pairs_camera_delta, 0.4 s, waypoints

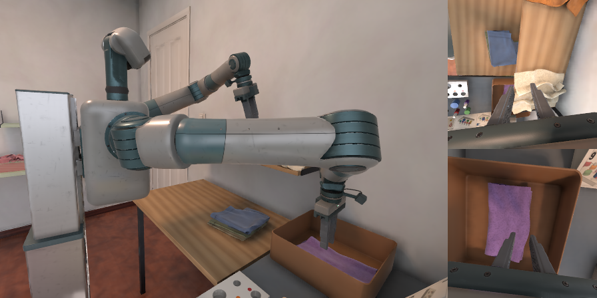R 361 326 761, 4 97 25, -77 20 -61, 33. L 131 -106 936, 27 92 27, 54 -38 75, 39. Base. Camera 564, 4 -98 -19

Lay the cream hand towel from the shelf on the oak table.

R: position x=-31 y=-78 z=-32 rotation rx=+5.7 ry=+4.4 rz=+1.3 | L: position x=+7 y=-2 z=+25 rotation rx=-4.5 ry=-6.4 rz=+0.4 | base forward=+0 left=+0 turn_left=+0.0
